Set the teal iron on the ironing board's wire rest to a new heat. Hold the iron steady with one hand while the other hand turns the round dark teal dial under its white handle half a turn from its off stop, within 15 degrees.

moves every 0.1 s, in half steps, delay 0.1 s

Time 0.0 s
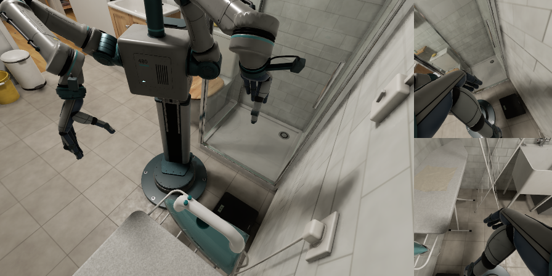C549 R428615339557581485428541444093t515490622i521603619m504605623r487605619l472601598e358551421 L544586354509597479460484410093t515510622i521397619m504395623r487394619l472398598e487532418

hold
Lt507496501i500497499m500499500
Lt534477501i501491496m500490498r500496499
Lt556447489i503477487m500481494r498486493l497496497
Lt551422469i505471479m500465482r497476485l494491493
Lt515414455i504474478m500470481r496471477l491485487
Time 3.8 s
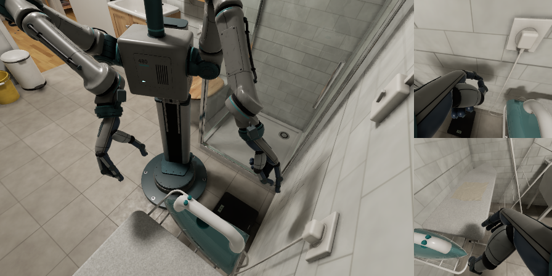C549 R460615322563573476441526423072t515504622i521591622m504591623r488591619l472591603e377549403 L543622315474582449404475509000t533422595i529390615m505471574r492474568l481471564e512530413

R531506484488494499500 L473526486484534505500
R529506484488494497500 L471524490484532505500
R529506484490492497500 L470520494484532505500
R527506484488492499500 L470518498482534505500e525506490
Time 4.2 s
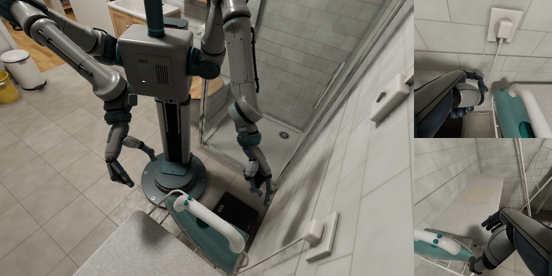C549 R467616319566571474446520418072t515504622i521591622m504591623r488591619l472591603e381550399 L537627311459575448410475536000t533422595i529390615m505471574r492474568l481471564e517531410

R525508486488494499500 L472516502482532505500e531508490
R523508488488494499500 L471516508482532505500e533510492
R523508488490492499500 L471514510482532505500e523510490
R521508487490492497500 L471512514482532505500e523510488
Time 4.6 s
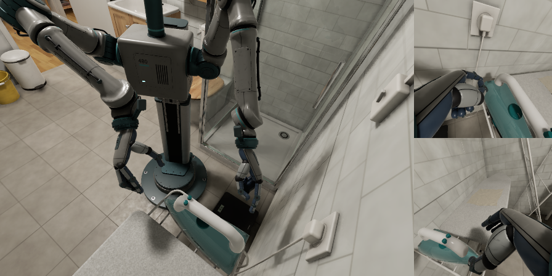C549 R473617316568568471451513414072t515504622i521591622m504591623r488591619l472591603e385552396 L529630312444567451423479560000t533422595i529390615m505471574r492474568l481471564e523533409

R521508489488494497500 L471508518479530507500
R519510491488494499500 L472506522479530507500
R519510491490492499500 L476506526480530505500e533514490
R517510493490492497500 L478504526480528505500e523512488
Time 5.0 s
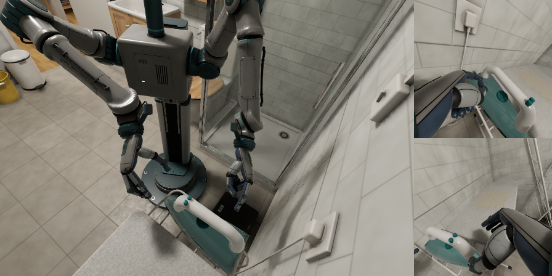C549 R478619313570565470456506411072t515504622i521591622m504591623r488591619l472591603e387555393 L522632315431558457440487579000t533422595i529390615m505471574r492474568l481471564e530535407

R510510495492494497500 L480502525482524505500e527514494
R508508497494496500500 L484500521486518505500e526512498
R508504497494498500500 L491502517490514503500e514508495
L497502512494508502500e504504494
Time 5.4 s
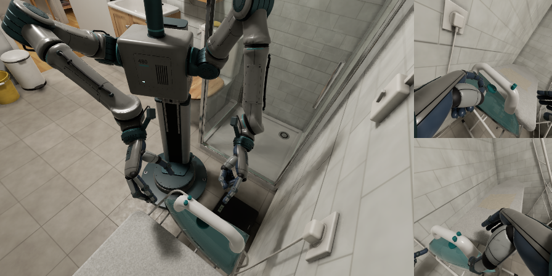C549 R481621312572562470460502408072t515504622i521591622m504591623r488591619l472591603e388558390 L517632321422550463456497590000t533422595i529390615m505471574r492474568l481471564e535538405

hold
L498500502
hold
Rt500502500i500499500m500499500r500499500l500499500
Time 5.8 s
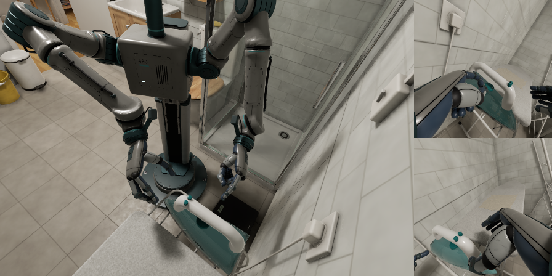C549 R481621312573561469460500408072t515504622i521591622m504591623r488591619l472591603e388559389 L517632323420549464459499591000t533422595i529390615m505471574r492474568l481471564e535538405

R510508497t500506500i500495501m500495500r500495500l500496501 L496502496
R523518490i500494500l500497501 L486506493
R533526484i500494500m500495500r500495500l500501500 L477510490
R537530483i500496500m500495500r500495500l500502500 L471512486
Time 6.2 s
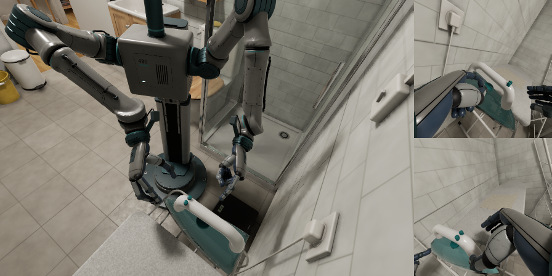C549 R484623311573561469460500408063t515508622i521587623m504587623r488588619l472588604e390560388 L515633322420549464459499591000t533422595i529390615m505471574r492474568l481471564e535539404

R537530483t500501500i500494500m500495500r500495500l500499500 L467514484
R535528485t500496500i500494500m500495500r500495500l500497501 L467514484500502500500
R529522488i500495500m500495500r500495500 L467514482
R521516491i500495500m500495500r500495500l500501500 L469514480
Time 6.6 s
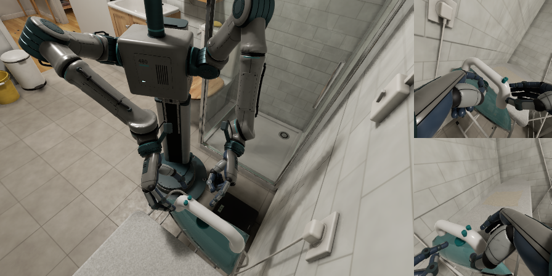C549 R492629307573562469461500408056t515510622i521579623m504581623r488582620l472588604e398565383 L509636319420549465460499591000t533422595i529390615m505471574r492474568l481471564e534540399

R510510495i500495500m500495500r500495500l500499500 L471512480
R502504498i500495500m500495500r500495500l500498501 L475510480
Ri500495500m500495500r500495500 L479508480
Ri500495500m500495500r500495500l500499500 L485508483
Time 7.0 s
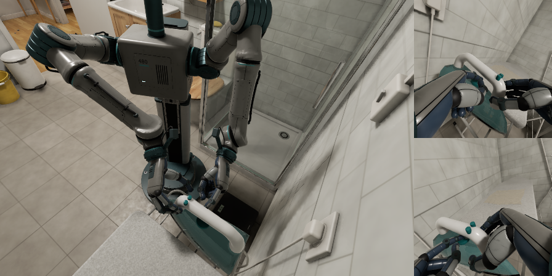C549 R495632306573561469460500408053t515506622i521573623m504575623r488576620l472587605e401567382 L503639314420549465460499592000t533422595i529390615m505471574r492474568l481471564e532543394

Ri500497500m500495500r500495500l500497501 L491512489
R502500500i500501500m500495500r500495500l500496501 L496514496
Rt500506500i500497500m500499500r500495500l500487502 L500514500
Rt501513499i500493499m500498499l500484502 L502510500
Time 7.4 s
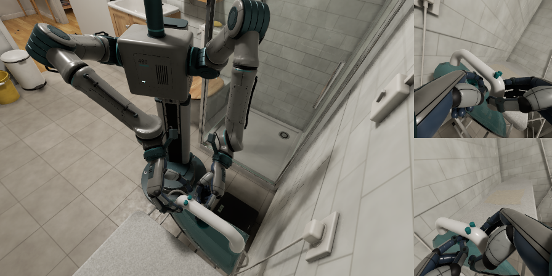C549 R495632306573561469460500408050t515506622i521571623m504571623r488569620l472584606e401567382 L500641311420549465460499592000t533422595i529390615m505471574r492474568l481471564e531545391

Rt501521497i499489498m500496498 L502506500
Rt501521496i499487497m500494498r500496499
Rt501515496i499487497m500492498r500496499l500497500 Li498500501
Rt501515496i500483497m500489498l500493500 Li497500501
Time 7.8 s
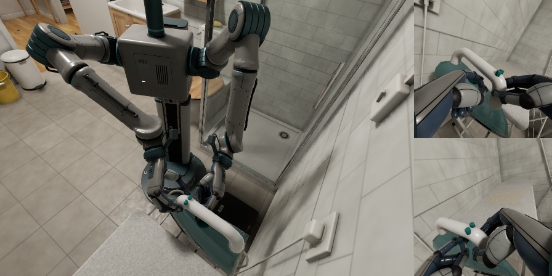C549 R495632306573561469460500408031t516523621i521568623m504569622r488566620l472568608e401567382 L500642311420549465460500592000t533422595i531390615m505471574r492474568l481471564e531546390

Rt501515496i500482497
Rt501516496l501495500 L500504500i496501500
L502506502502502500500i496502501
Rt501518495i499485497 L504508506i496501500
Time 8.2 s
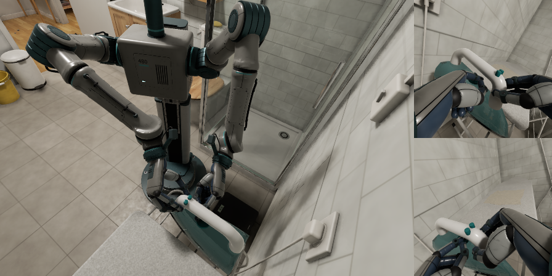C549 R494632306572561469460500408030t516522621i521566623m504567623r488564619l472561608e401567382 L500642311420548465460500591000t533422595i530390616m505471574r492474568l481471564e531546390

Rm501493498 L505506510i496498499
L509506513i496498499
L513506513i495500500
L515504511
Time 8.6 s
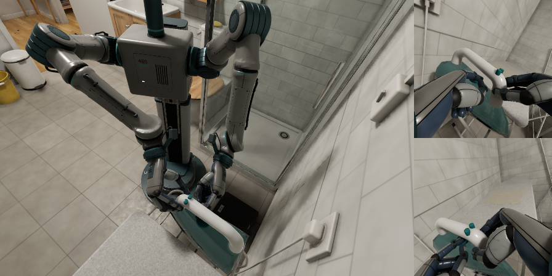C549 R494632306573561469460500408030t516521621i521565623m504566623r488564619l473561608e401567382 L501643313420549465461501592000t533422595i531389615m505471574r492474568l481471564e532546391

L518504507i494501500
L518506503
L518506499i494500500
L518506497i493501501
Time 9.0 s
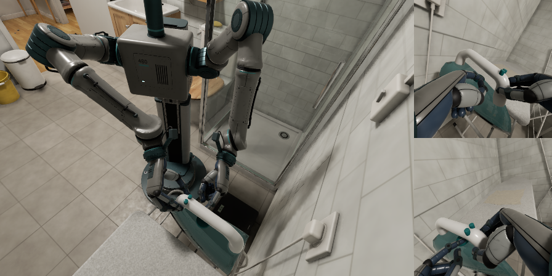C549 R494632306573561469460500408030t516521621i521565623m504566623r488564619l473561608e401567382 L504643315420549465461501592000t533422595i531390615m505471574r492474568l481471564e534546392

L517506493
L515506491
L511506489i493499500
L509506485i493498499
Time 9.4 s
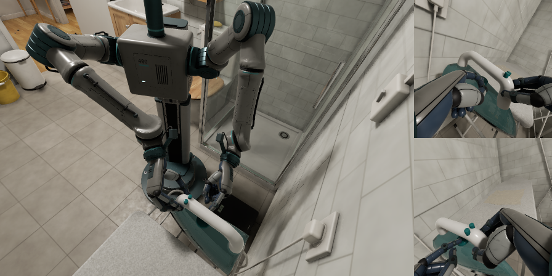C549 R494632306573561469460500408030t516521621i521565623m504566623r488564619l473561608e401567382 L507642314420548465461501592000t533422595i530392616m505471574r492474568l481471564e535546392

L505506484i493498499
L501508486
L499508486
L497508488
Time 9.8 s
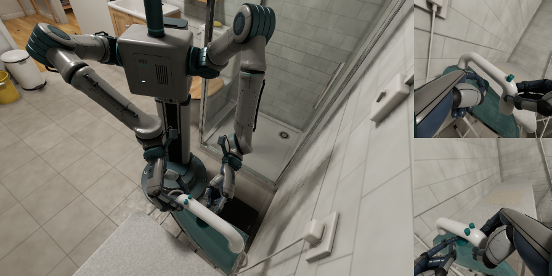C549 R494632306573561469460500408030t516521621i521565623m504566623r488564619l473561608e401567382 L508642310420548465461502592000t533422595i529390615m505471574r492474568l481471564e535547391

L493508487
L495504492
L498500496
L500496498
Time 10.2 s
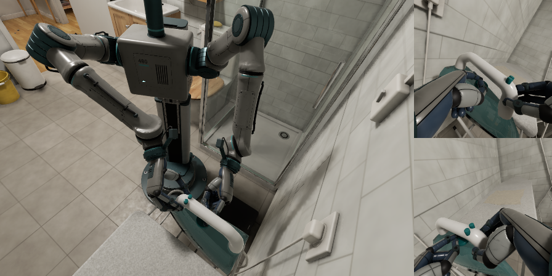C549 R494632306572561469460500408030t516521621i521565623m504566623r488564619l473561608e401567382 L506642308420549465461501592000t533422595i528390615m505471574r492474568l481471564e534548389

L500492500i496499500
L507488509
L518486523i498499500
L531480540i502500500e508478533
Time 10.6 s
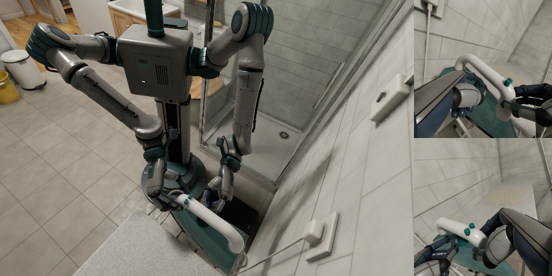C549 R494632306573561469460500408030t516521621i521565623m504566623r488564619l473561608e401567382 L507640309420549466460500592000t533422595i524389616m505471574r492474568l481471564e534546391

L540476553i505501500e511474541
L540478551i505501500e513476543
L537482545e511482539
L526488530e506490527
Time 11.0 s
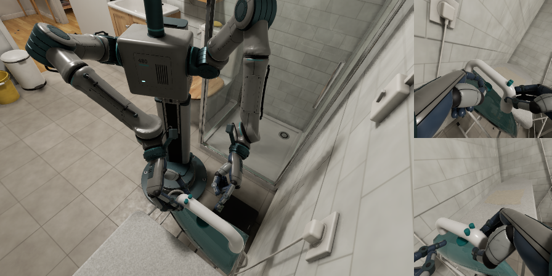C549 R494632306573561469460500408030t516521621i521565623m504566623r488563619l473561608e401567382 L514635319420549465460500592000t533422595i527390616m505471574r492474568l481471564e536541400

L511496513i501500500
hold
hold
hold
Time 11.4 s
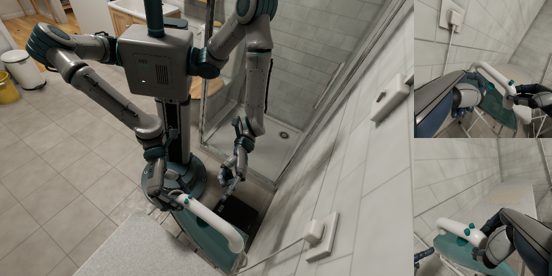C549 R494632306573561469460500408030t516521621i521565623m504566623r488563619l473561608e401567382 L517634323420549466460499592000t533422595i529390616m505471574r492474568l481471564e537539403

L502500500
Rt500514496i500491498m500495498r500499500 L502498502
Rt500504499i500497499m500499499r500499500 L506494504e492494503
Rt500499500i500501500m500501500r500502500l500501500 L509490511e482490503
Rt500497500i500503500m500504500r500504500l500504500 L511484515e471486506
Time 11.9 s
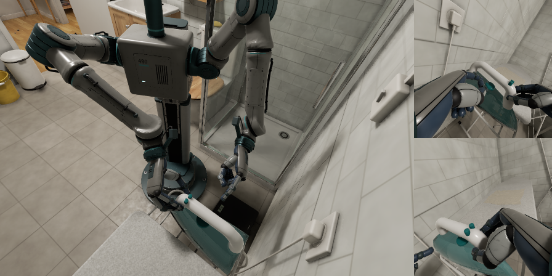C549 R494632306573561469460500408030t516520621i521565623m504566623r488563619l473561608e401567382 L518633323420549466460499592000t533422595i529390616m505471574r492474568l481471564e536539404

R500498504t500495500i500507500m500507500r500507500l501507500 L513480519e465484508
R489490507t500484500i500523499m500519500r500519501l499525497 L515478521e463484507
R475476510t499479501i500532497m500525500r500522502l499530494 L513478521e463486507
R459460517t499486500i500521497r500518501l499522495 L513478521e464488505
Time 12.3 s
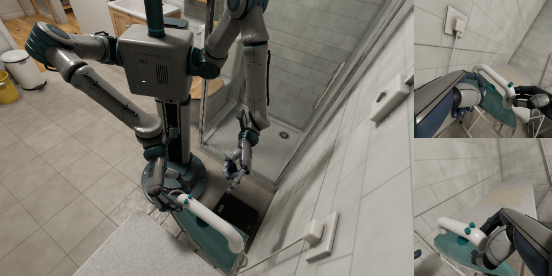C549 R494631307573561469460500408047t516513622i521575623m504575623r488572619l473571608e400566382 L521629327420549465460499592000t533422595i529390616m505471574r492474568l481471564e529536405

R446446524t499495500i500507499r500514499l500510496 L513478519e466490504
R438434530l500504498 L511482517e474492504
R438430530500500500500 L509486515e480496505
R446438524 L507488513e484498503
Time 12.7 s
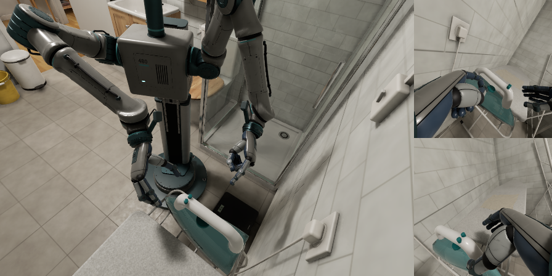C549 R483620311573561469460500408080t515500622i521596621m504595623r487594620l472594602e389558389 L523625331420549466460499592000t533422595i529390616m505471574r492474568l481471564e521533406

R463454517 L505492508e486498499
R481474507 Le492500497
R494492502 L502500498
R500500498
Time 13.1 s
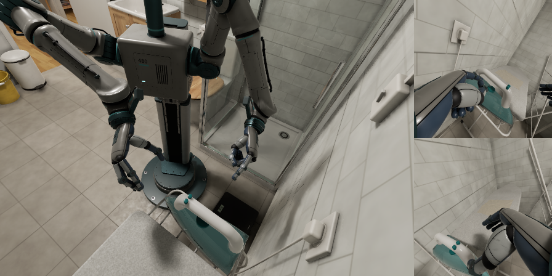C549 R474609315573561468460500408080t515500622i521595622m504595623r487595619l472595602e381552398 L524623333420549466460499592000t533422595i529390616m505471574r492474568l481471564e518533406

hold
hold
hold
R500500500
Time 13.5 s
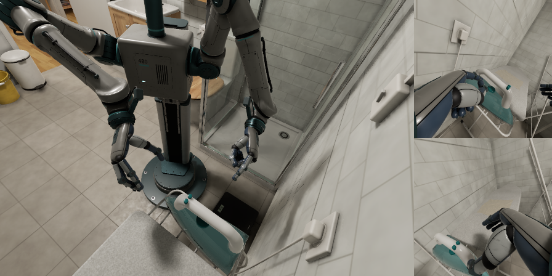C549 R474609315573561469460500408080t515500622i521595622m504595623r487595619l472595602e381552398 L525623333420549466460499592000t533422595i529390616m505471574r492474568l481471564e518533406

hold
hold
hold
hold
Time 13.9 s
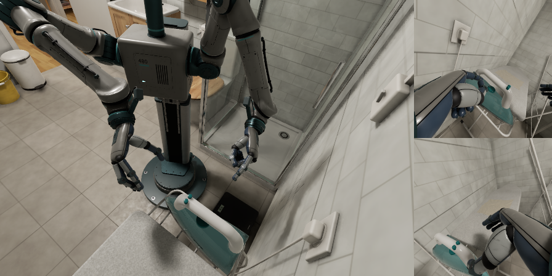C549 R474609315573561469460500408080t515500622i521595622m504595623r487595619l472595602e381552398 L525623333420549466460499592000t533422595i529390616m505471574r492474568l481471564e518533406

hold
hold
hold
hold
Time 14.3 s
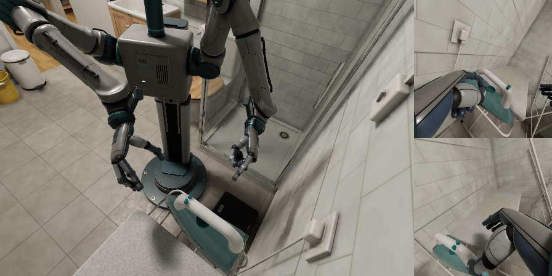C549 R474609315573561469460500408080t515500622i521595622m504595623r487595619l472595602e381552398 L525623333420549466460499592000t533422595i529390616m505471574r492474568l481471564e518533406

done
